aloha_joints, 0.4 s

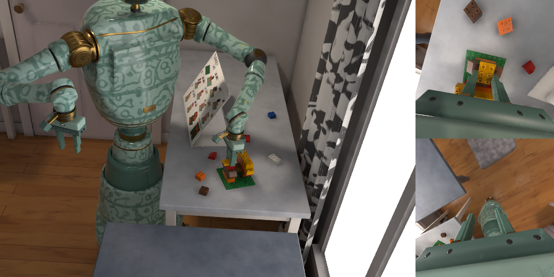R joints -10 77 23 133 133 -131 -41, 303 -399 310, 0 0 -100, -81 -59 0, 45. L joints 76 37 -102 92 96 -80 153, 457 190 100, -1 0 -100, -94 34 0, 31. Torso joints 375. Base. Camera 1481 -813 1265, -61 52 -60, 60 79 7
[1.333, 0.644, -1.778, 1.609, 1.680, -1.404, 2.674, 0.28, -0.166, 1.344, 0.395, 2.314, 2.327, -2.286, -0.710, 0.41, 0.375, 0.000, 0.000, 0.000]

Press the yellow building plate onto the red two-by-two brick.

[1.309, 0.633, -1.778, 1.580, 1.660, -1.382, 2.655, 0.19, -0.156, 1.352, 0.381, 2.310, 2.323, -2.276, -0.715, 0.41, 0.375, 0.000, 0.000, 0.000]
